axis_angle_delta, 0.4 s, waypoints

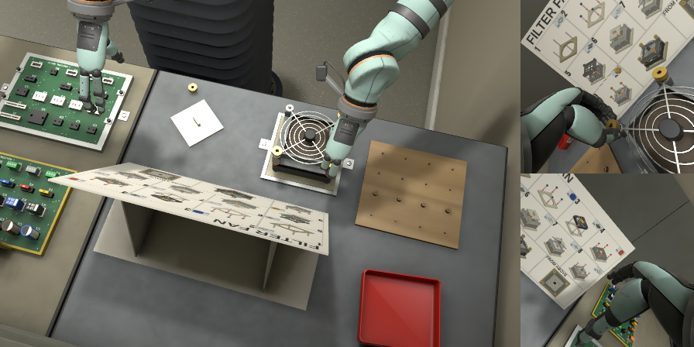R 462 16 244, 0 0 -100, 100 0 0, 81, tips 13 -10 103, 18 89 104, 3 90 105. L 442 404 100, -1 0 -100, -100 8 1, 13, tips 12 -27 104, 20 -52 105, 5 -53 106. Base. Camera 843 373 933, -38 -10 -92, -25 97 0

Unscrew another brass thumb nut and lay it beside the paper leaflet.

right position: -0.1 -0.1 0.0; rotation: 0.60 -0.80 -0.01 0.1
left position: 0.0 0.1 0.1; rotation: 0.00 -0.01 1.00 53.1; gripper: 0.0; thumb: 0.1 -0.6 -0.2; index: -0.1 0.3 -0.1; middle: 0.0 0.4 -0.2
base: 0.0 0.0 0.0
